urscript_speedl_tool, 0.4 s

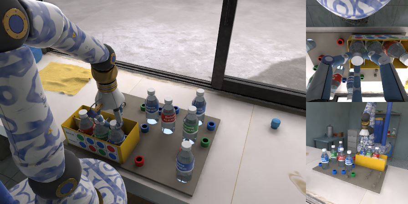R -150 566 588, 0 100 0, -57 0 82, 29, tips 0 -22 147, 20 12 147, -20 11 147. Base. Camera 748, -2 63 78, 100 3 0

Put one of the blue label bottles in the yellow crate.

speedl(in_tool([-0.061, -0.097, -0.100, 0.00, 0.00, 0.00]), a=5)
rq_move(169)
set_thumb([0.000, -0.022, 0.000])
set_index([0.023, 0.014, -0.001])
set_middle([-0.022, 0.011, 0.001])
set_base([0.000, 0.000, 0.000])
